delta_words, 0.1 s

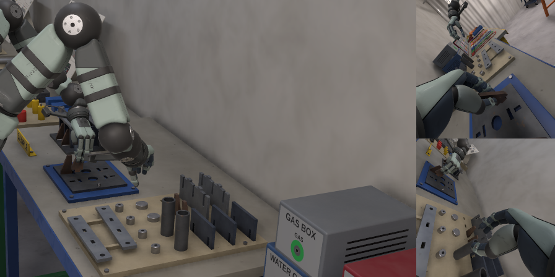R -121 601 1436, 7 94 34, 19 -35 92, 30, tips 13 18 105, 20 61 105, 5 60 105, -8 34 56. L -323 702 1780, 0 98 -21, -55 17 82, 3, tips 13 -31 104, 20 -47 105, 6 -47 105, -8 -36 47. Base. Camera 1645, 2 33 94, 100 -7 0

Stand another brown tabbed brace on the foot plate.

R right 0 tipaway 0 open 1t500500500i500500500m500500500r500500500 L left 15 down 22 away 8 tipnear 1 cw 5 close 3t502487495i498506498m499506497r500500500 B500500500
